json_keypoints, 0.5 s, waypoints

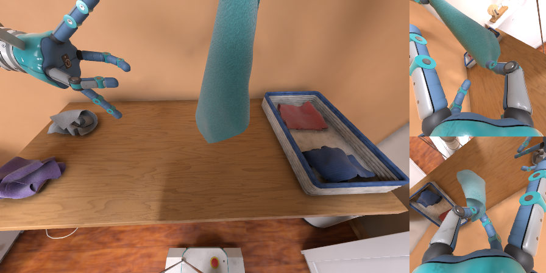R 405 -48 388, 0 16 -99, 97 25 4, 0, tips 0 -5 121, 98 0 106, 0 9 122, -97 0 107. L 407 153 237, 2 -97 -25, -100 -2 0, 43, tips 0 28 123, 98 0 107, 0 -28 123, -99 0 106. Base. Head 0 48. Camera 155 0 354, 67 0 -74, 0 -100 0
{"right": {"points": [404.6, -67.6, 506.1, 395.2, -50.9, 387.2, 414.6, -45.8, 388.0], "thumb": [0.0, -4.6, 121.3], "index": [98.5, 0.0, 106.4], "middle": [0.0, 8.9, 122.2], "ring": [-96.9, 0.0, 107.2]}, "left": {"points": [405.0, 269.4, 267.2, 375.7, 152.7, 237.0, 438.3, 153.9, 236.7], "thumb": [0.0, 27.7, 122.9], "index": [98.3, 0.0, 106.6], "middle": [0.0, -28.3, 123.1], "ring": [-98.9, 0.0, 105.9]}, "base": [0.0, 0.0, 0.000], "head": [0.001, 0.838]}

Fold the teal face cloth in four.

{"right": {"points": [401.6, -62.6, 508.1, 393.4, -51.8, 388.5, 410.0, -40.7, 390.0], "thumb": [0.0, 2.2, 117.2], "index": [99.0, 0.0, 105.5], "middle": [0.0, -2.2, 116.2], "ring": [-98.3, 0.0, 105.8]}, "left": {"points": [403.1, 265.8, 265.2, 376.0, 148.6, 235.0, 438.6, 151.0, 234.6], "thumb": [0.0, 27.8, 122.9], "index": [98.7, 0.0, 106.5], "middle": [0.0, -28.4, 123.6], "ring": [-99.3, 0.0, 105.6]}, "base": [-0.1, 0.0, 0.000], "head": [0.002, 0.838]}
